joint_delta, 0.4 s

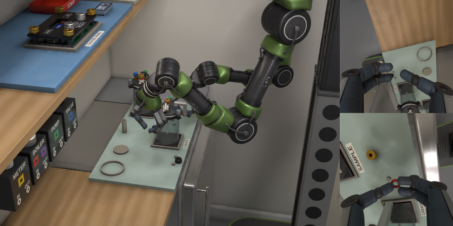R joints -36 -7 114 -36 -73 -132, 451 -44 68, 15 -3 -99, -97 20 -15, 6, tips 0 -13 129, 12 10 130, -12 10 130. L joints 31 15 123 31 -107 148, 487 399 247, 1 0 -100, 95 -33 1, 13, tips 0 16 129, 12 -15 131, -12 -15 130. Torso joints 699. Base. Camera 124 1795 1117, 18 -85 -49, -98 -21 0

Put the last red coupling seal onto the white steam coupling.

R434603579490330424494t500503499i500497499m500498499 L500500500500500500501t500500500i500500500m500500500 B500500500
